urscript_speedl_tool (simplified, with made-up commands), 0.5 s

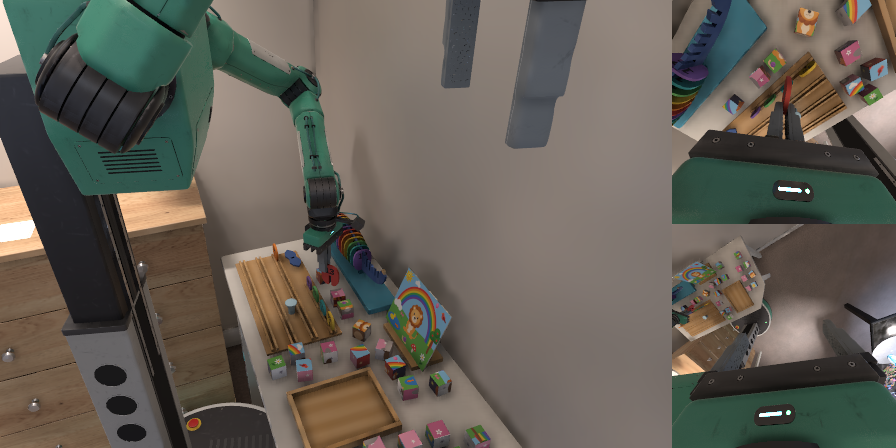R 96 89 308, 0 100 0, 11 0 -99, 110. L -42 722 993, 0 100 0, -51 0 -86, 5. Base. Camera 889, -1 52 86, 100 2 0

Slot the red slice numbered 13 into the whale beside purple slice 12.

right: speedl(in_tool([0.000, -0.001, 0.000, 0.00, 0.00, 0.00]), a=5)
right: rq_move(0)
left: speedl(in_tool([0.014, -0.122, -0.043, -0.01, 0.00, -0.70]), a=5)
left: rq_move(255)
set_base([0.000, 0.000, 0.000])
